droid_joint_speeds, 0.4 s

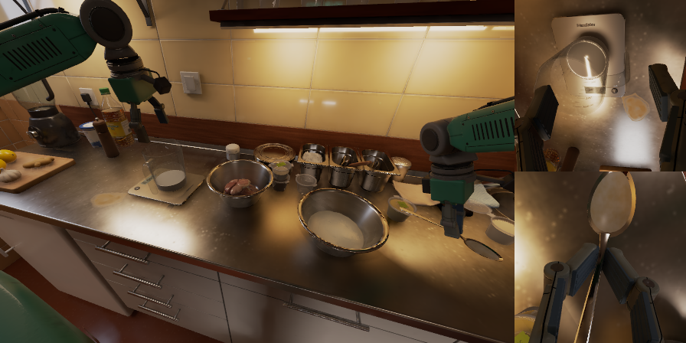R joints 121 -13 11 60 -22 -78 -40, 597 -184 95, -17 -38 -91, -91 42 0, 7. L joints 154 78 53 111 -78 -103 140, 402 514 263, 16 6 -99, -92 -34 -17, 80. Torso joints 325. Base. Head 30 33. Camera 121 49 448, 72 42 -55, 50 -87 0

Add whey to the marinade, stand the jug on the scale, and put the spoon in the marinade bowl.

[0.24, -0.02, 0.15, 0.03, 0.14, -0.09, 0.00, 1.00, 0.00, 0.00, 0.00, 0.00, 0.00, 0.00, 0.00, 0.31, 0.000, 0.000, 0.000, 0.000, 0.00, 0.00]
